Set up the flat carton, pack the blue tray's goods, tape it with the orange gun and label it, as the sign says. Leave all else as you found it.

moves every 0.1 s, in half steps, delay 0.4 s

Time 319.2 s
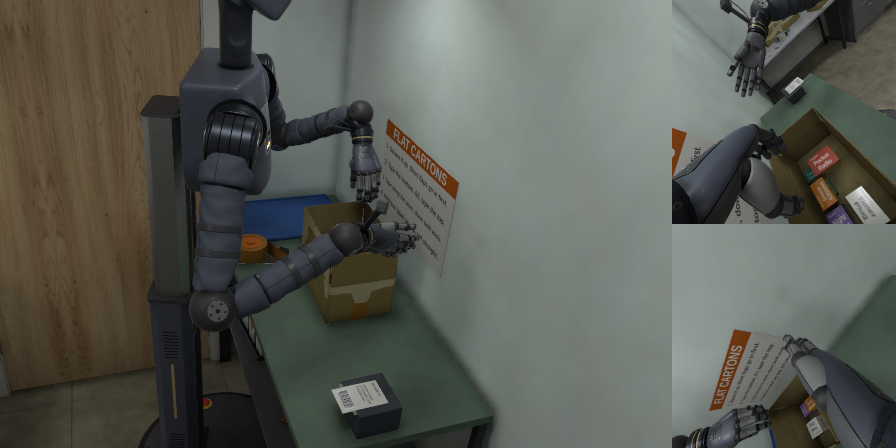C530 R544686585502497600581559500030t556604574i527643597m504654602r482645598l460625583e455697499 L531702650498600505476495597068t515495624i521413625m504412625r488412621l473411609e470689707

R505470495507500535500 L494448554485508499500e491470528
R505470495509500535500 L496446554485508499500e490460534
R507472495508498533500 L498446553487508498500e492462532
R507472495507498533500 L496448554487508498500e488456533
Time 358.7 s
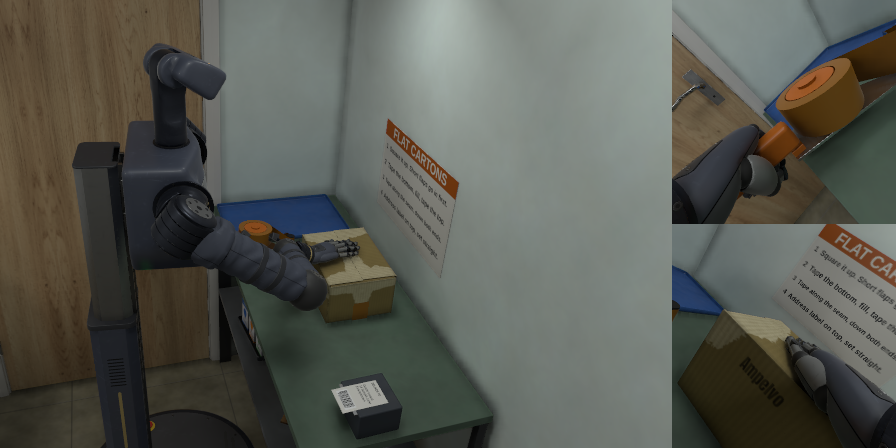C530 R517769648534590528570456557030t552605574i527645595m505654601r483645597l460624584e501715544 L431781680500597525502525403000t515443610i520461579m505467576r492473573l481472573e353722649

Rt500499501i500498503m498494506r499497503 L552446569518514488500e514494552
Rt499500501 L560442570520516490500e519496557
Rt497500501i500498502m498494506r499496503 L567440560521518492500e527500556
Ri500499502 L573438551521520494500e533502553
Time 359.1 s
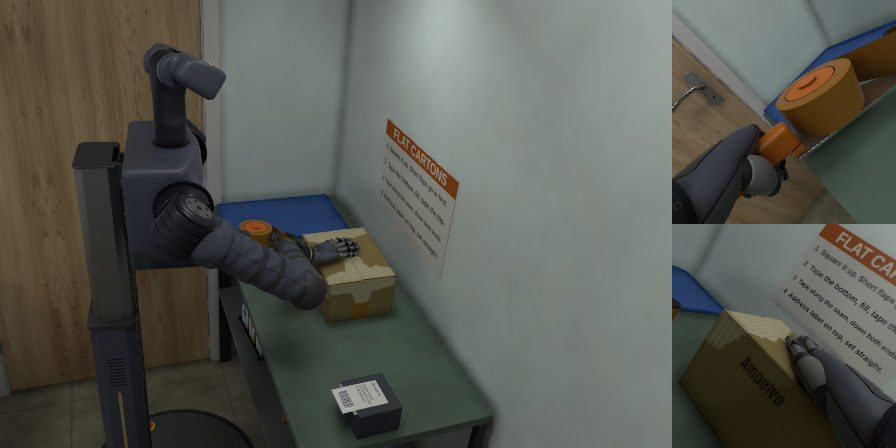C530 R517769648534590527570457557029t552605574i527645593m504654600r483646596l460624584e501715544 L432780681501596526501526404000t515443610i520461579m505467576r492473573l481472573e353722651

Rt498500501m498495506r500497504 L579436542522522496500e539504552
Rt500499502i500498503m498493508r500496504 L584436533520524496500e544506550
L585438520520524498500e550510549
Rm498494507r499497504 L589438509520526500500e556510546
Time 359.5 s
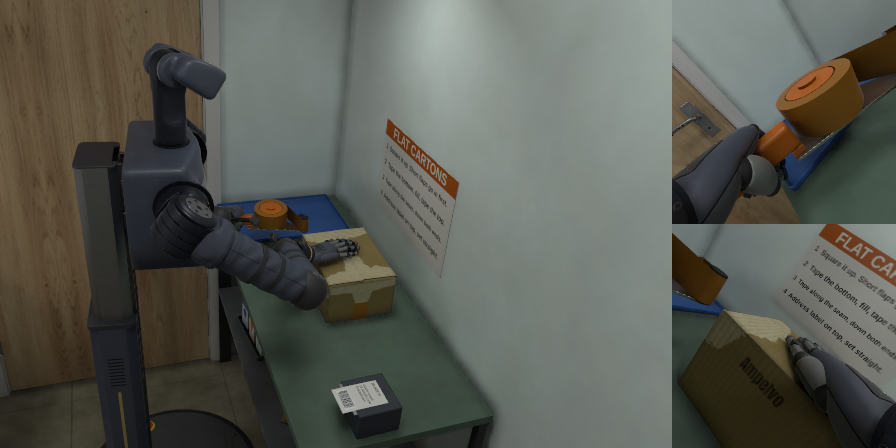C530 R517769648534590527570457557029t552605574i527644595m504654601r482645597l460624584e501715544 L444768696510592539492539408000t515443610i520461579m505467576r492473573l481472573e358722662

Rm498494507r499496505 L591440497521526502500e561512541
L593444486521528502500e564512536
Rr500497503 L593446476521528504500e565512530
L592448468519530504500e568512525
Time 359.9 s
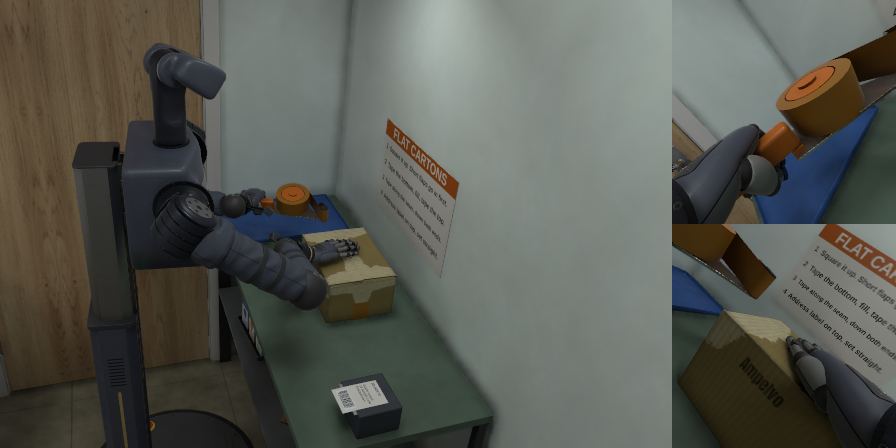C530 R517769648534590528570456557029t551605574i527644596m504653601r482645597l460624584e501715544 L462755704518585550477553418000t515443610i520461579m505467576r492473573l481472573e368723674

L590450460519530504500e567512520
L589454454519530504500e568512515
Ri500498501 L585458447519530504500
L584462441520532506500
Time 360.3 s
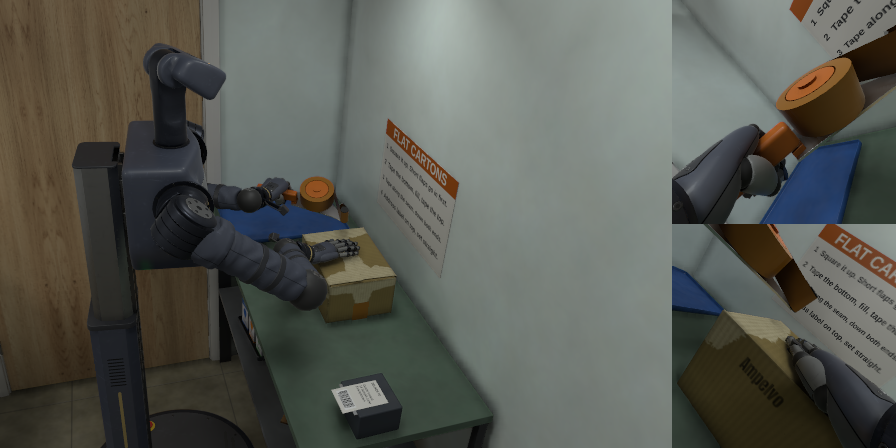C530 R517769648534590528570456557029t551605574i527644596m504653602r482645598l460624584e501715544 L482742702525577559459563434000t515443610i520461578m505467576r492473573l481472573e382726682

L582464437520532506500
Ri500498502 L579466434519530504500
Ri500499501 L576470430519530504500e567504497
L576472428519532504500
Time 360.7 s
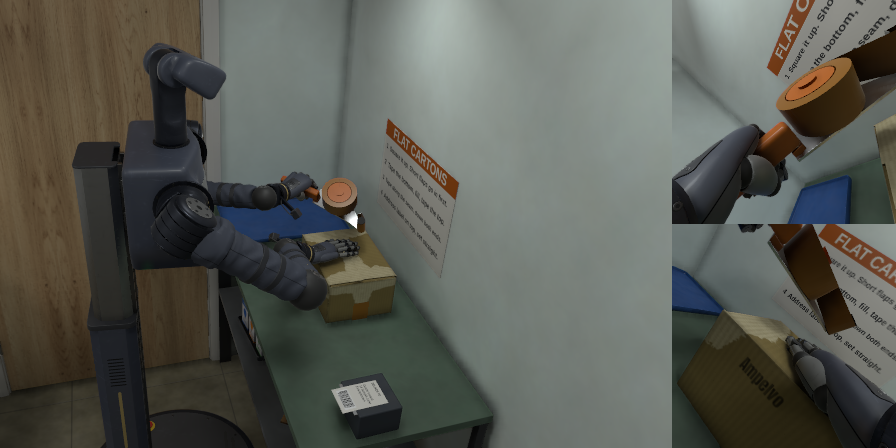C530 R517769648534590528570456557029t551605574i527644596m504653602r482645597l460624584e501715544 L501732693534569564443569456000t515443610i520461578m505467576r492473573l481472573e398729685

L571474427519532504500
L567476424520530506500
Ri500500501 L564480422520530506500
L562482423519530504500e558492493
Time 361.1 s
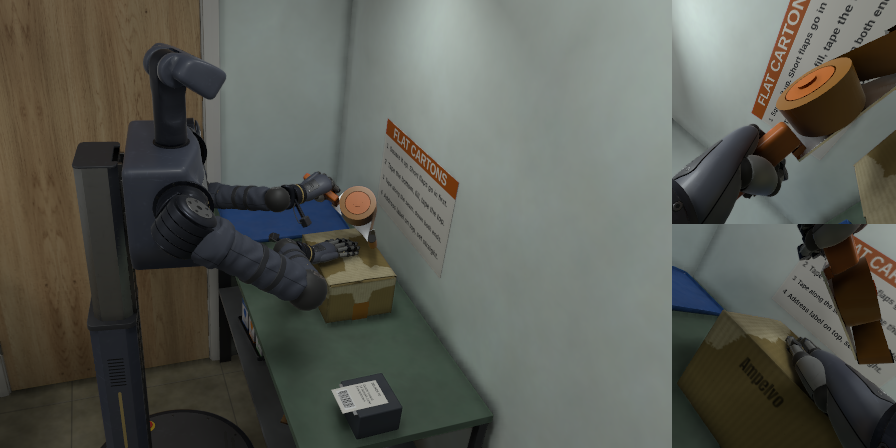C530 R517769648534590528570456557028t551605574i527643596m504653602r482645597l460624584e501715544 L518724679544560567432571482000t515443610i520461578m505467576r492473573l481472573e413731684

Ri500499502 L558484423519530504500
Ri500498503 L555486424520530506500
L552488423522530506500
L550490421522530506500
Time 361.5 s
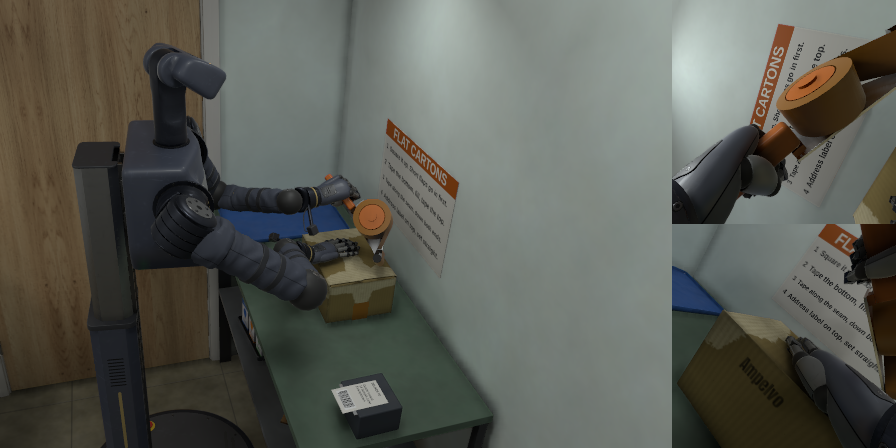C530 R517769648534590528570456557029t551605574i527644596m504654602r482645597l460624584e501715544 L533718664556551566427568510000t515443610i520461578m505467576r492473573l481472573e426731682

Ri500497503r499498504 L546492424522528506500
L544492424522528506500e553478492
L541494427524528506500e554474494
Ri500498502r499498502 L539496427524528508500
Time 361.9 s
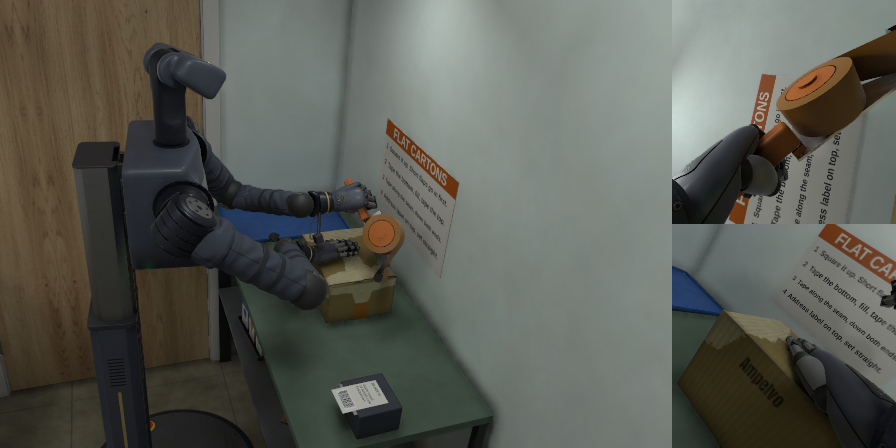C530 R517769648534590528570456557029t551605574i527644597m504654602r482645597l460624584e501715544 L545715647567542562429560537000t515443610i520461578m505467576r492473573l481472573e439729680

Rr499497503 L535498428522526508500
L533498430524526508500
Rr499498503 L529500431524526508500
Rt500500501 L528500433526524507500
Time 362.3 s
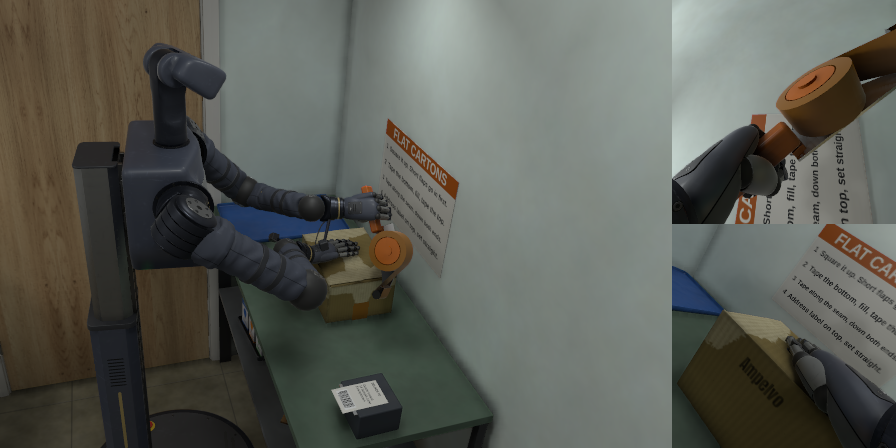C530 R517769648534590528570456557028t551605574i527644597m504653602r482645598l460624584e501715544 L555712631577533555436546561000t515443610i520461578m505467576r492473573l481472573e450724678

Rr499498502 L524500436526524509500
Rr500495505 L523502440526522509500e549450490
Ri499497503r500494507 L519504443526522509500e547448489
Rt498500501r500498501 L518504444526522509500
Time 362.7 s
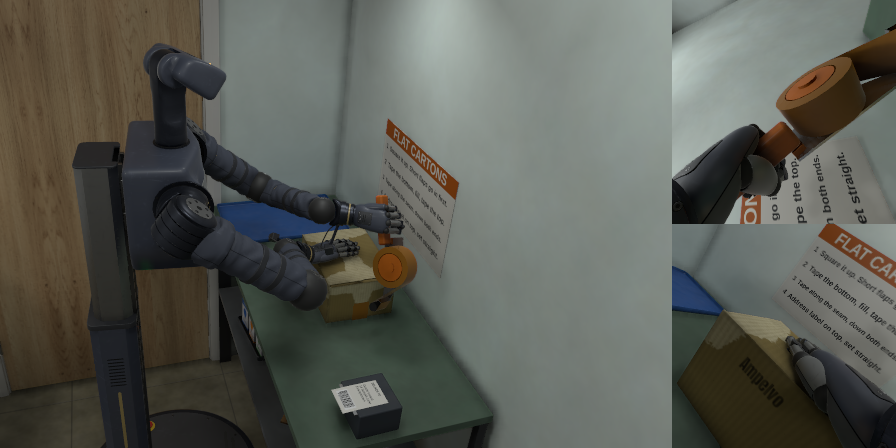C530 R517769648534590528570456557028t551605574i527644596m504653602r482645597l460624584e501715544 L562712616584526547447528580000t515443610i520461578m505467576r492473573l481472573e461719675

Ri499498502r499499500 L516504446529522511500
Rm498495505 L514504448529520511500
Rt500499501 L510506449529520511500
Rt501498501r500498502 L508508449529520511500
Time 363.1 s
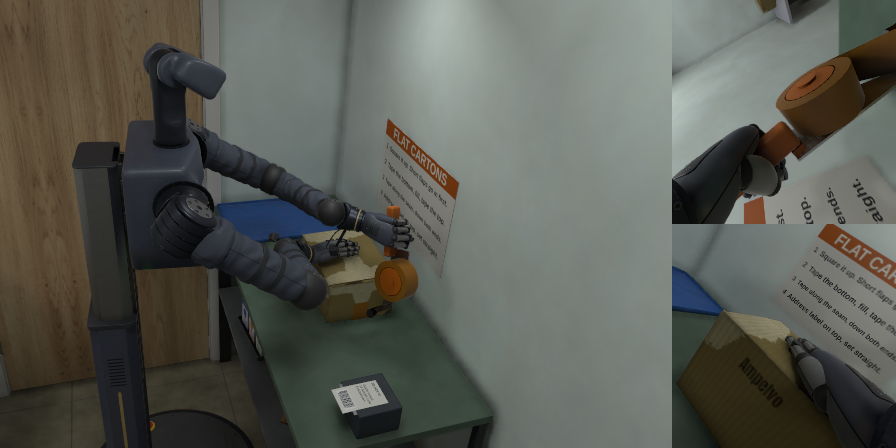C530 R517769648534590528569456557027t552605574i527643597m504653603r482644599l460624584e501715544 L567712602590522538460507591000t515443610i520461578m505467576r492473573l481472573e471709673

Rt503498501 L507506454531518510500
Rt502498501 L506506456531516512500
Rt503498501i500498503r500497503 L504508456531516512500
L502510459531516512500
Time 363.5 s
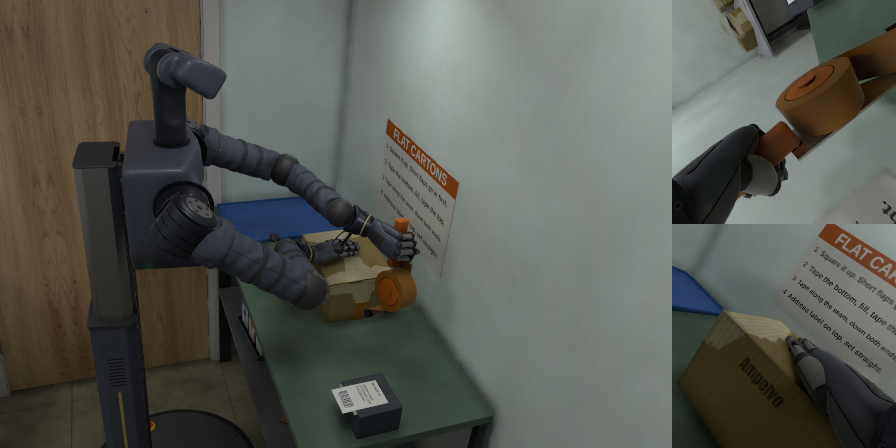C530 R517769648534590528569456557028t551606574i526643597m504653602r482645597l460624584e501715544 L570713590594520529475483595000t515443610i520461578m505466576r492473573l481472573e480699668

Rt503498502r500498502 L498510460531516514500
Rt503498502i499498502 L497508462533516514500
L497510464533514514500
Rt501499502r499498503 L495512466533512514500
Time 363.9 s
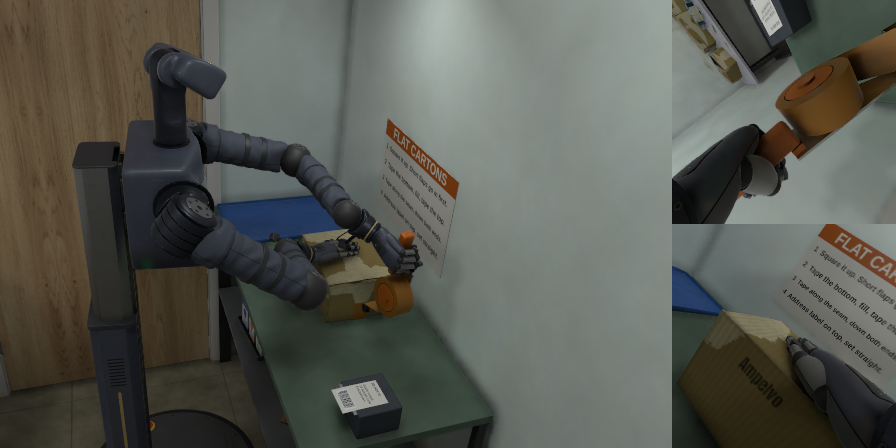C530 R517769648534590528570456557028t552605574i527643597m505653602r483645597l460624584e501715544 L571715580596520521488459590000t515443610i520461578m505466576r492473573l481472573e487687661

Rt500499502m497495505 L497524472529510513500
Rt499499502 L500542482520504510500e503524461
Rt498500501 L504558489516500509500e497562462
L504562491516500507500e491568465
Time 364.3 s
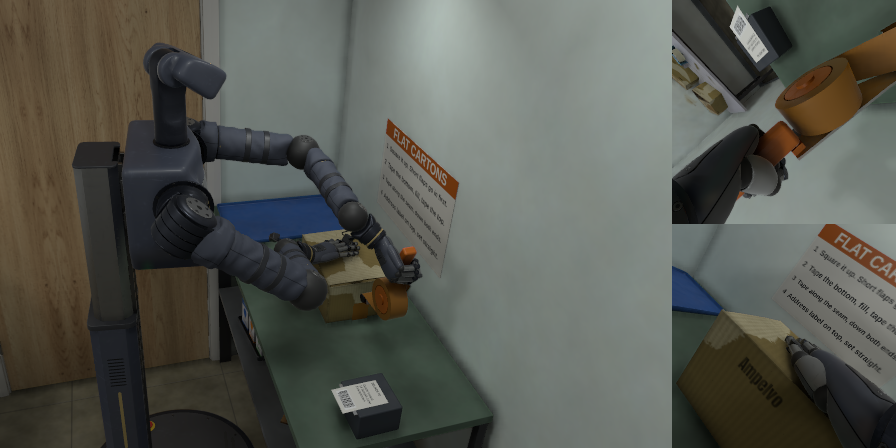C530 R517769648534590528570456557029t553604574i527643597m505653602r483644597l460624584e501715544 L571717571596523516502437578000t515442610i520461578m505466576r492473573l482472573e492677651

L504560491516500507500e491552463
L502560491516500507500e492540459
L502560491516500507500e490540457
L504560491516500507500e489534453
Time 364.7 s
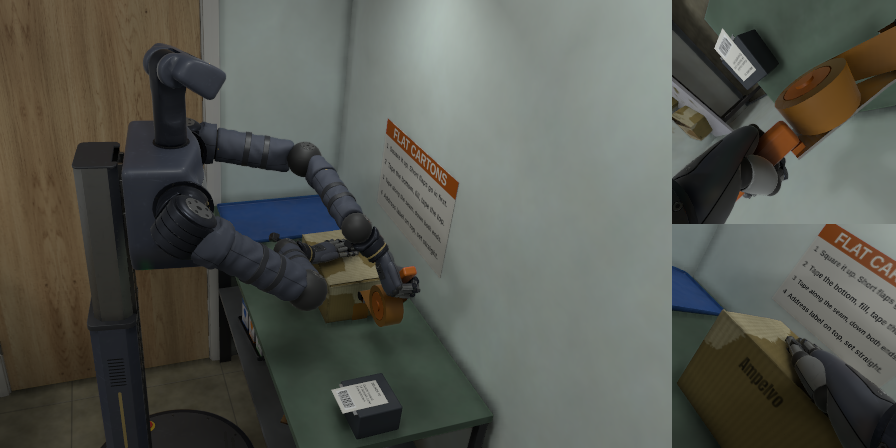C530 R517769648534590528570456557029t552605574i527644597m504653602r482645597l460624584e501715544 L570726566595527517510425566000t516442610i520461578m505466576r492473573l482472573e493680641

L503546493513500506500
Rm498495506 L501518496
L500504500
hold
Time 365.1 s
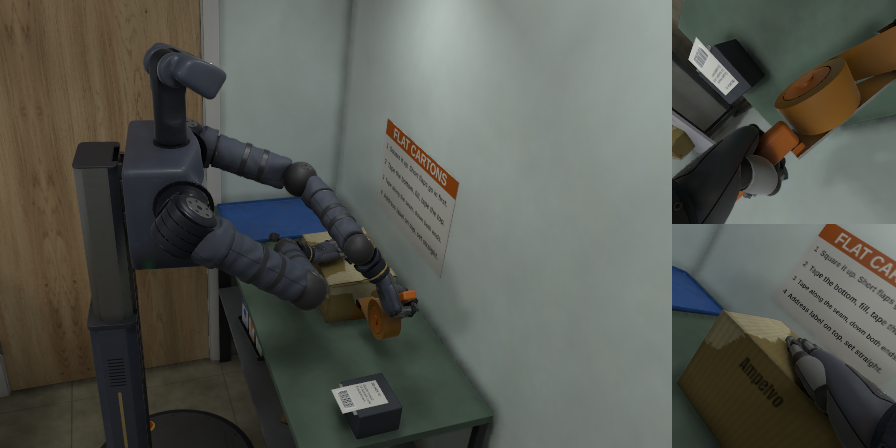C530 R517769648534590528570456557028t551605574i527644597m504653602r482645597l460624584e501715544 L571739564594528520513419557000t516442610i520461578m505466576r492473573l482472572e491691633

L500500502501500504500
L499498506503500506500
L497498515510502508500
Rm498495505r500497503 L494498520514502509500
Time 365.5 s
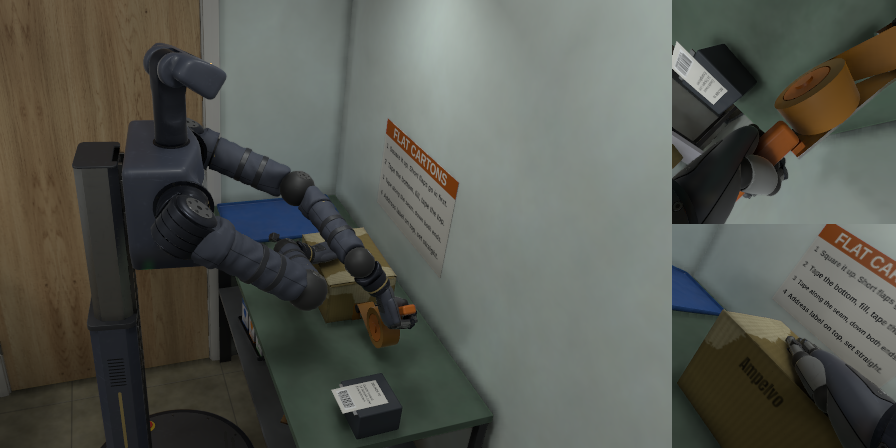C530 R517769648534590528570456557029t551605574i527644597m504654602r482645597l460624584e501715544 L571745563594528521514416552000t516442610i520461578m505466576r492473573l482472572e490694628

L494498522514502509500
Ri500497503 L494498522514502509500
Rm498495506 L496498521514502509500
L495496517512502508500
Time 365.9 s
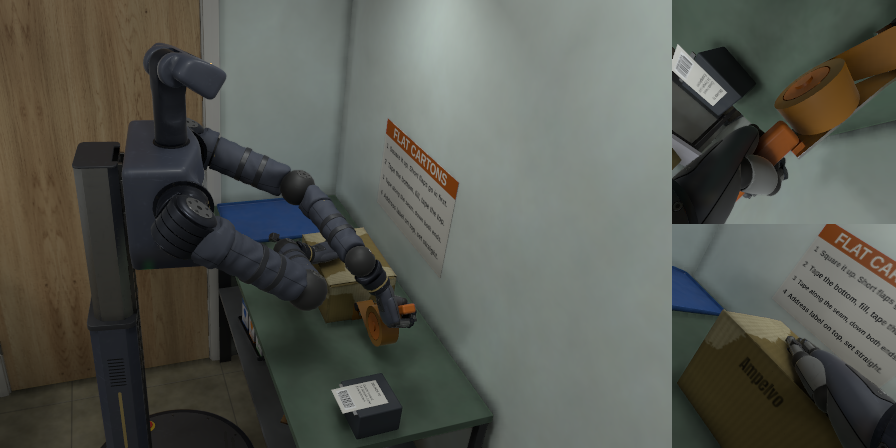C530 R517769648534590528570456557029t551605574i527644597m504654602r482645597l460624584e501715544 L571745565593530521516415550000t516442610i520461578m505466576r492473573l482472572e490693629

L499494515t499481487
Rm498496504 L500494512t499481486
L500498510t498480485
Lr500498497
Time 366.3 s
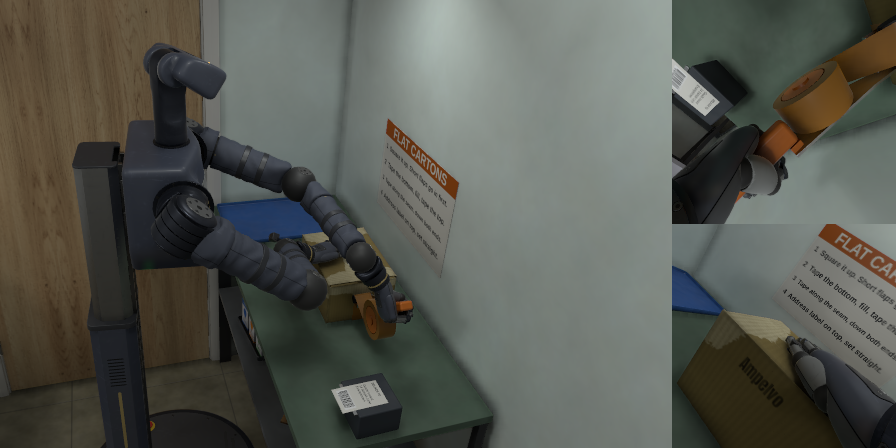C530 R517769648534590528570456557028t551605574i527643597m504654602r482645597l460624584e501715544 L569744569592533523521412542000t516441610i520460578m505466576r492473573l482473572e491691630

Ri499497504m498494505
Lt498480485
L500500508509502504500
L498500513511502506500
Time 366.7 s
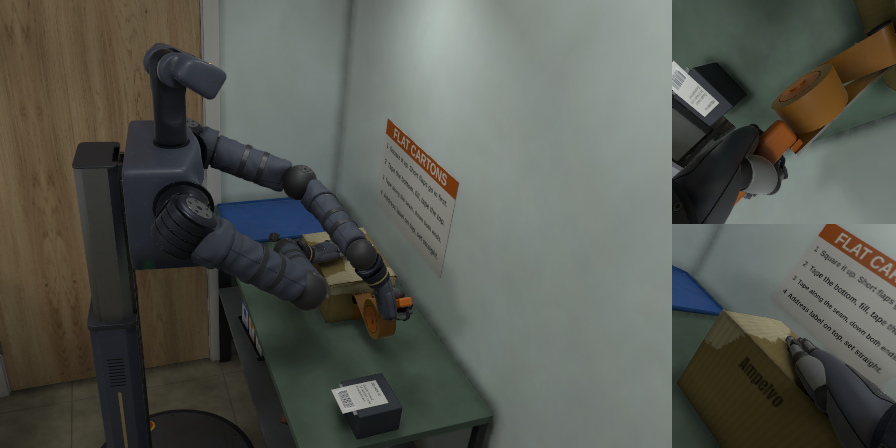C530 R517769648534590528570456557028t552605574i527643597m504654602r482645597l460624584e501715544 L569743569591533523522411541000t515441610i520460579m505466576r492473573l482473572e491690631

Rm498496505 L498500513511504506500e500502498
Ri499497503
hold
Rm497494507
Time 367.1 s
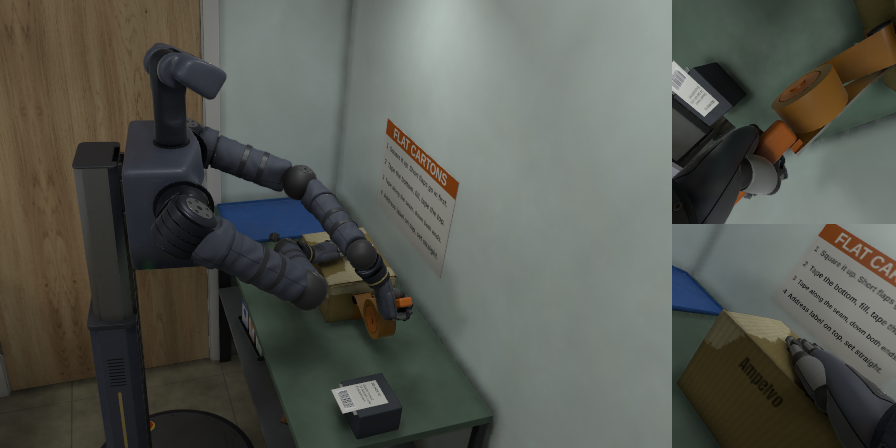C530 R517769648534590528570456557028t552605574i527644597m504653601r482645597l460624584e501715544 L569743570591533524522411540000t515441610i520460579m505466576r493473573l482473572e491690630

hold
L500494510
L500482510
Rm498494506 L500472510
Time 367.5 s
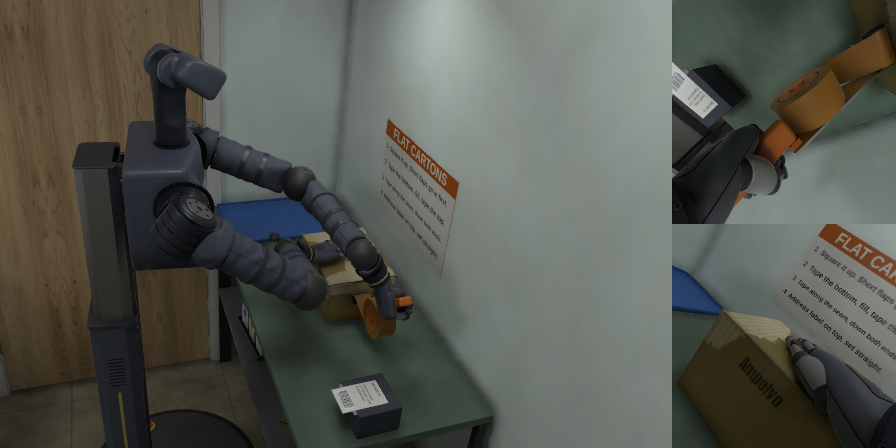C530 R517769648534590528570456557028t552605574i527643597m504653602r482645597l460624584e501715544 L569743570591534524523411539000t515441610i520460579m505466576r493473573l482473572e491691630

L500470510
Rt499499502i500498503 L500468510
Rr500498503 L500470510
L500478510
Ri499496504
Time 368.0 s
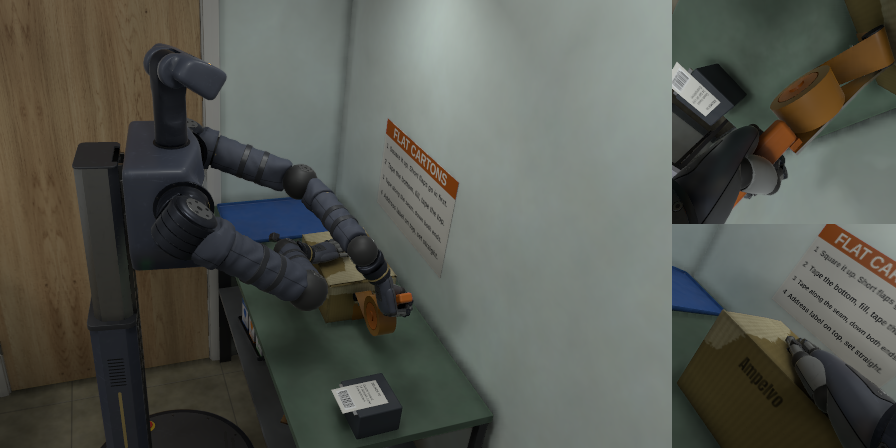C530 R517769648534590528569456557028t552605574i527643597m504653602r482645597l460624584e501715544 L569740570591534524523411539000t515441610i520460579m505466576r493473573l482473572e491690631

Rr500499502
L500500510
Rt499500501i500498502r500498502
Rm498495505r500497503 L499490515502502502500
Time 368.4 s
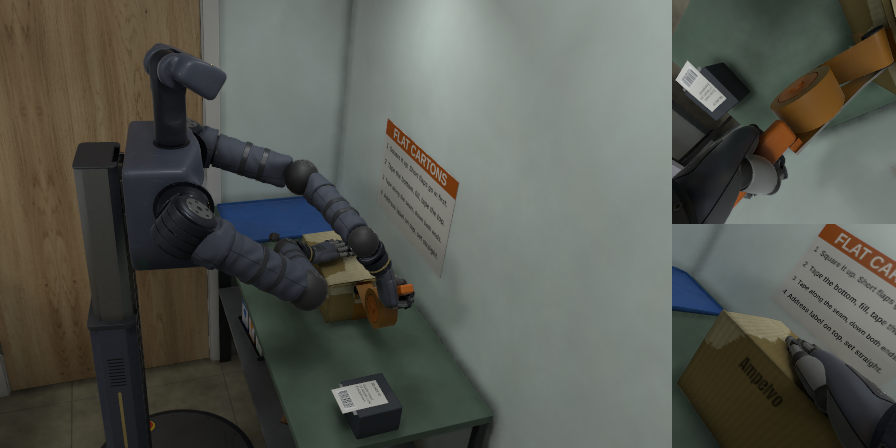C530 R517769648534590528569456557029t551605574i527644597m504653602r482645598l460624584e501715544 L569734570591534524523411539000t515441610i520460579m505466576r493473573l482473572e492687632

Rr500499502 L498476521492502500500
L495466525485502497500
Ri499498502 L495462525483502495500
Rr500499500 L495462525481502496500
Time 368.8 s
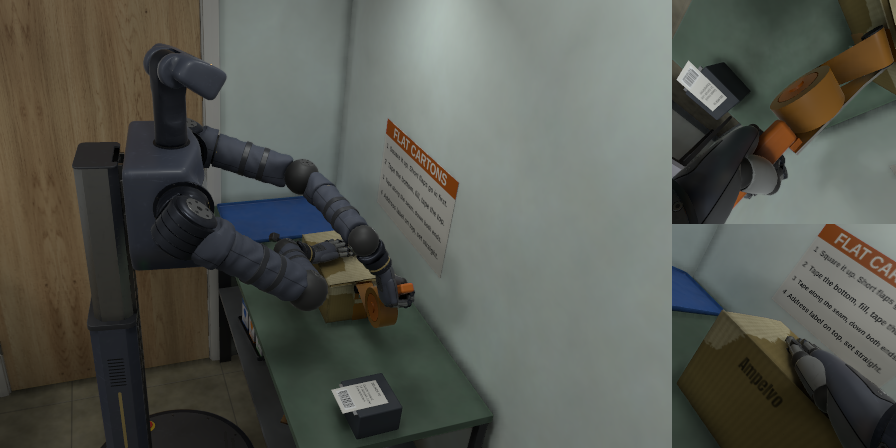C530 R517769648534590528570456557028t552605575i527643597m504653602r483645598l460624584e501715544 L569734570591534524523411539000t515441610i520460579m505466576r493473573l482473572e492687632

L496464523481504496500
L496464521481504496500
Rr500498502 L496462519479502496500
Rr500497503 L496462519479500496500
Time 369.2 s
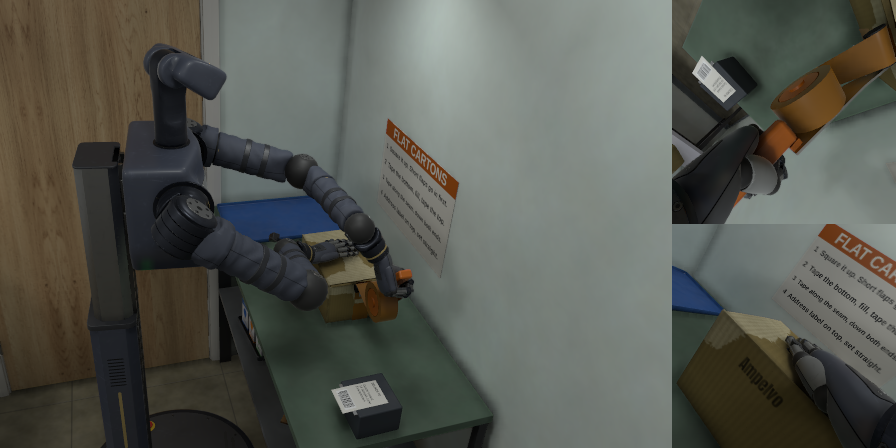C530 R517769648534590528570456557028t552605574i527643597m504653602r482645598l460624584e501715544 L568727573593532520518416550000t515441610i520460579m505466576r493473573l482473572e492687642

L496464519478500494500
Rr500497504 L494468522478502494500
Rm498495506r500498503 L491476528481502496500
L490480534481500496500
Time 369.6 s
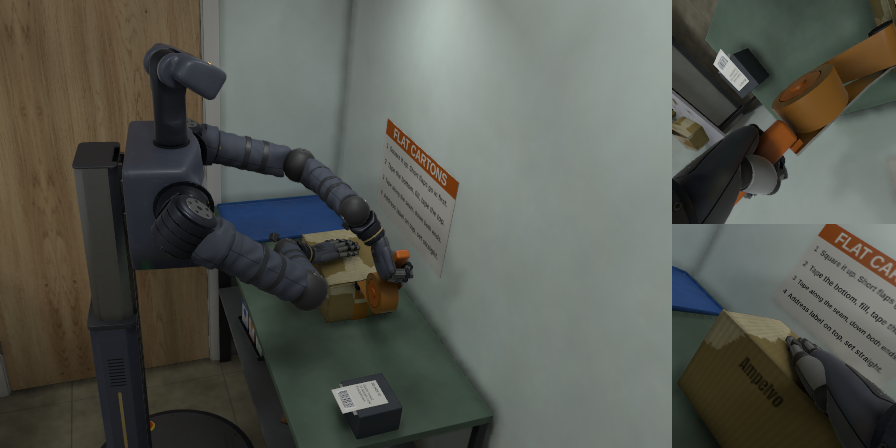C530 R517769648534590528570456557028t552605574i527644596m504654601r482645597l460624584e501715544 L567719577594530513515424564000t515441610i520460579m505466576r493473573l482473572e489688653

Rr500497503 L492480534481500496500
L492480534483500497500
L492478534483500495500
Ri500497503 L490482534483500495500
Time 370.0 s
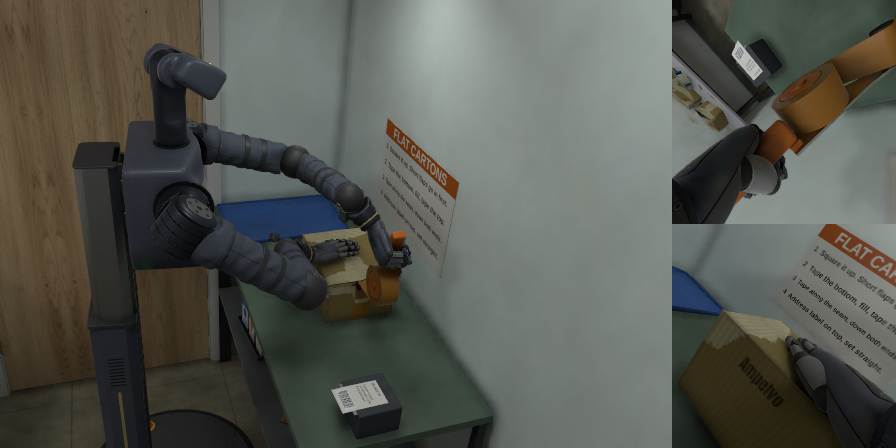C530 R517769648534590528570456557028t552605574i527644596m504654601r482645597l460624584e501715544 L565713582596527508512435575000t515441610i520460579m505466576r493473573l482473572e486690663

L490480534483500495500
Rr500497504 L490480534483500497500
Ri500497504 L492480534481500498500
L492480534481500496500
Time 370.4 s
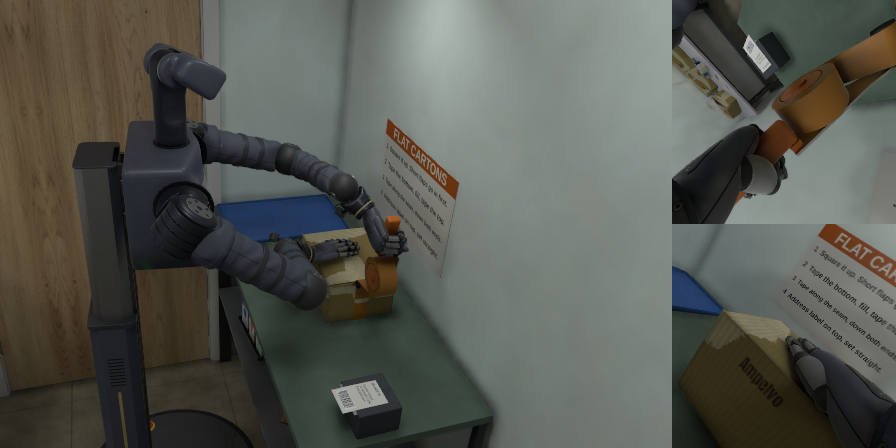C530 R517769648534590528570456557028t552605574i527644596m504654602r482645597l460624584e501715544 L563708589597524505509445583000t515441610i520460579m505466576r493473573l482473572e480693672

L490480534481500496500
Rr500497503 L490482534483500495500
L492482534483500495500
L492488534481500496500
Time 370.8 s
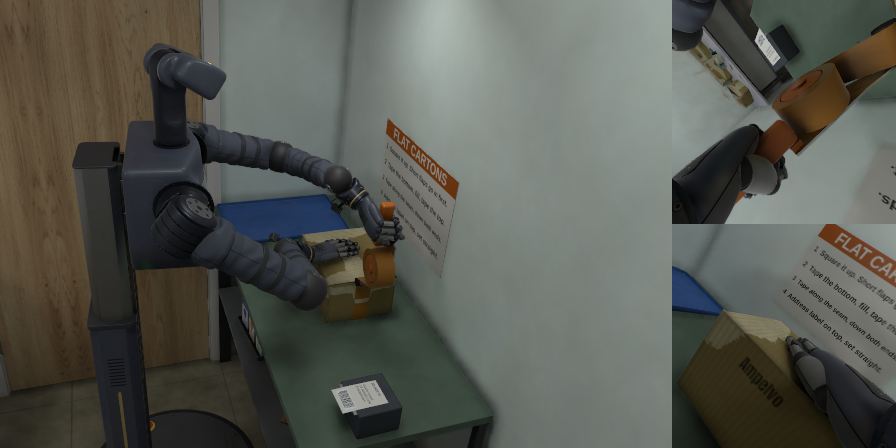C530 R517769648534590528570456557028t552605574i527643596m504654602r482645597l460624584e501715544 L560704596598520502507456590000t515441610i520460579m505466576r493473573l482473572e474695681

L491494536481500496500
L489500539483500495500
Ri500497503 L490500541481500496500
L489500539481500496500
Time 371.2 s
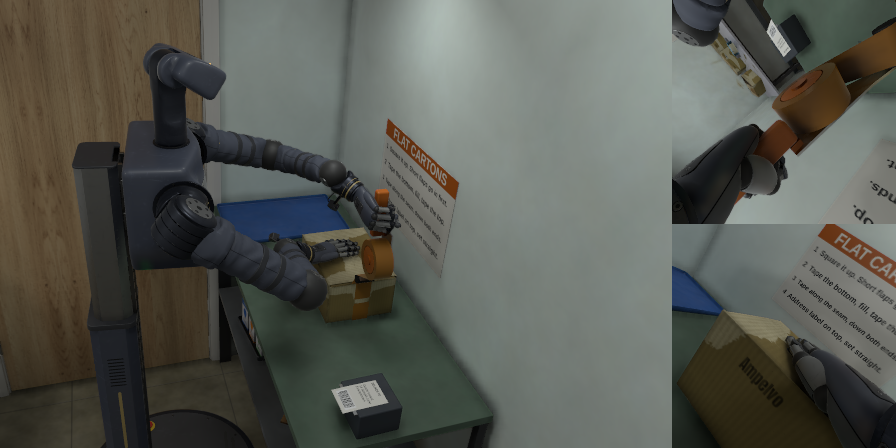C530 R517769648534590528570456557028t551605574i527643597m504654602r482645598l460624584e501715544 L558699604599516499506468595000t515441610i520460579m505466576r493473573l482473572e466697688

L491498538481498496500
L491500538481500496500
Rm498495505 L489500539481500496500
L489500539483500495500
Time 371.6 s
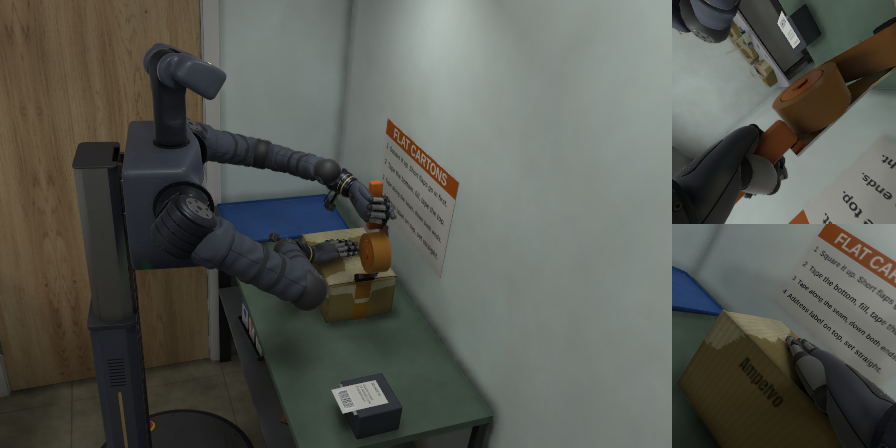C530 R517769648534590528570456557028t551605574i527643597m504654602r482645598l460624584e501715544 L555698611599511497505482598000t515441610i520460579m505466576r493472573l482473572e457700694

L489498539481500496500
L494500530485500497500
hold
L502500502
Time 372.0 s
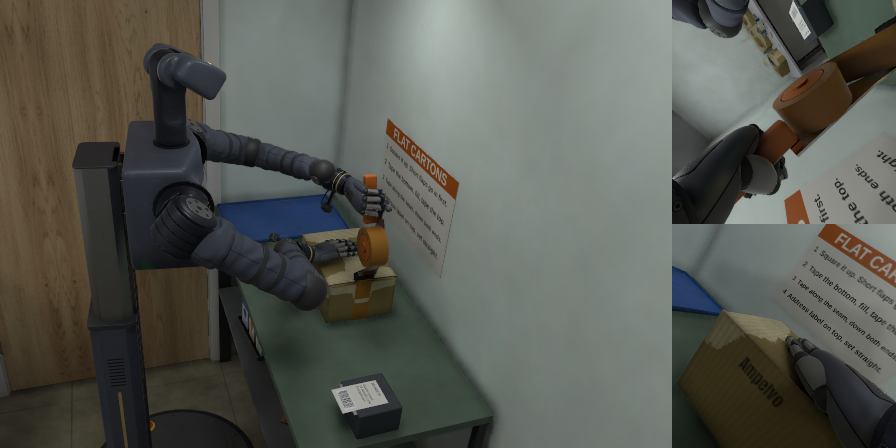C530 R517769648534590528570456557028t552605574i527643597m504654602r482645597l460624584e501715544 L553698620600506496504495600000t515441610i520460579m505466576r493472573l482473572e449701699

hold
hold
Rm498494505 L501504506496500501500
Ri499497503 L498512513
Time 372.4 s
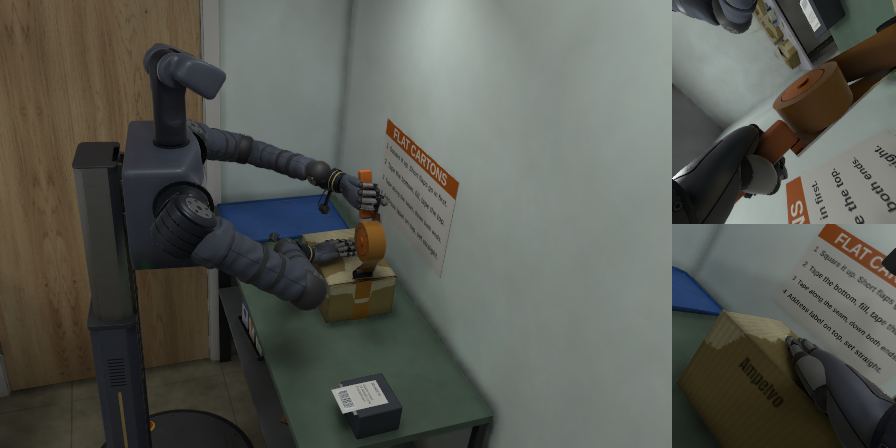C530 R517769648534590528570456557028t551605574i527643597m504653602r482645597l460624584e501715544 L551698626600503496504504600000t515441610i520460579m505466576r493472573l482472572e443700702

L496518519
Rm498496505 L494518522498500498500
Rm498496505 L494516530496500499500
Ri500497504 L490516543496498501500
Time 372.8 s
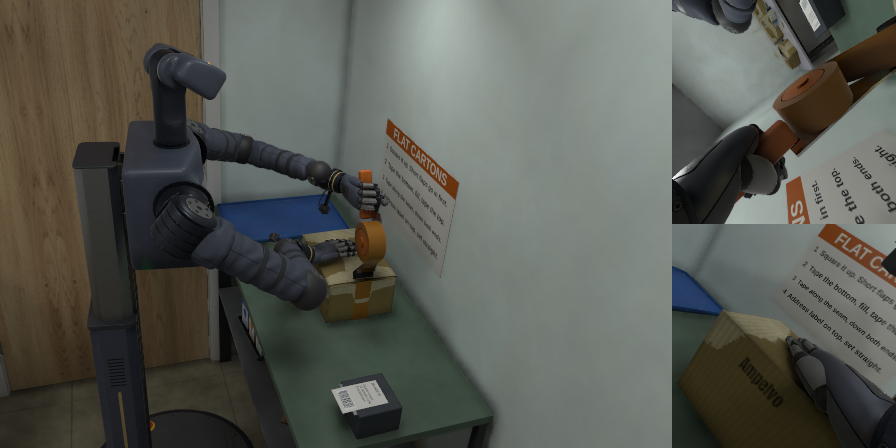C530 R517769648534590528570456557028t552605574i527643597m504653602r482645597l460624584e501715544 L551698626600503496504505600000t515441610i520460579m505466576r493472573l482472572e443700702

Rm498494507 L488514553496498499500
L486514556
L490512545500500500500
hold
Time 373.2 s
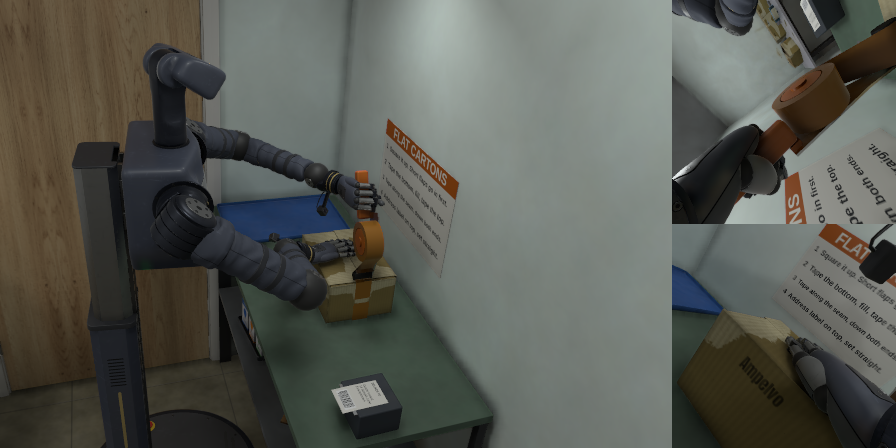C530 R517769648534590527570456557029t551605575i527644596m504654601r482645597l460624584e501715544 L549700630600501495505507600000t515441610i520460579m505466576r493472573l482473572e439698705

hold
R503512493t500500499
R503496493
R501478494m498493507 L503510504
